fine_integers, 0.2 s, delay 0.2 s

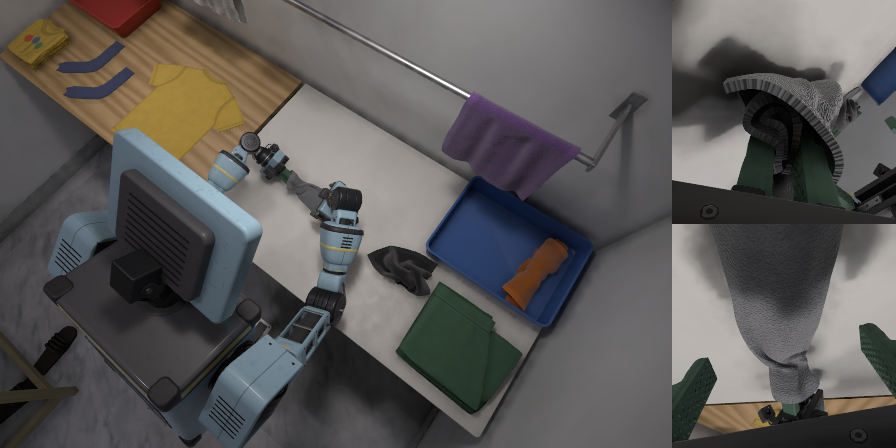R 563 16 93, 5 54 -84, -99 -8 -11, 107. L 570 159 37, 4 -86 -52, 43 -45 78, 13. Base. Camera 211 -382 1267, 25 25 -94, 62 -79 -5
56290,1603,9305,-19692,17645,4622,10706,56958,15871,3678,20627,4953,-2279,1303,0,0,0

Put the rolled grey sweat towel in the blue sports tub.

56128,5472,8293,-18650,20303,4447,10784,56964,15885,3631,20661,4911,-2240,991,5,-3,-1
